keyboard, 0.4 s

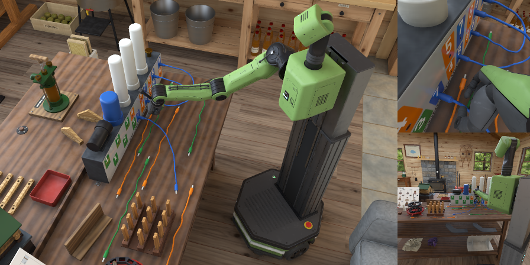R -249 1478 1350, -42 86 -28, 23 41 88, 9, tips 18 30 107, 18 64 108, 7 43 74, -10 40 66. Base. Camera 2345, 0 76 65, 100 0 0

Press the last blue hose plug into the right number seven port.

> d9 r35 s58 i1 q20 j6 x1
